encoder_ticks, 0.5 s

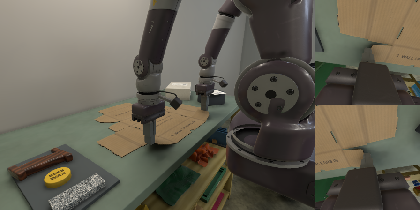R joints 0 15 18 126 -2 21 2, 349 -191 34, 1 -1 -100, 0 -100 1, 0. L joints 1 10 26 121 -2 22 0, 351 198 35, 1 1 -100, 0 -100 -1, 0. Torso joints 665. Base. Camera 38 517 285, 62 -72 -30, -76 -65 -2
2047,2217,2248,3484,2030,2288,2068,0,2063,2162,2338,3427,2027,2303,2051,0,665,0,0,2048

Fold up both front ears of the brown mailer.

2002,2170,2215,3491,2049,2358,2096,0,2018,2119,2302,3435,2047,2377,2077,0,665,0,0,2048
